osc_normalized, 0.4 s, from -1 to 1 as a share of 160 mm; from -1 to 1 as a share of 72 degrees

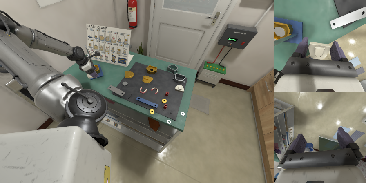R 479 -335 299, 0 0 -100, 0 -100 0, 94. L -60 685 141, 33 10 -94, 29 -96 0, 67. Base. Head 83 53. Camera 169 74 676, 7 60 -80, 99 -12 0

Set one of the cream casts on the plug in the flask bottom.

[0.000, 0.000, 0.000, 0.000, 0.000, 0.000, -1.00, -0.619, 0.249, 0.014, 0.000, 0.000, 0.000, -0.21, 0.000, 0.000, 0.000, 0.000, 0.000]
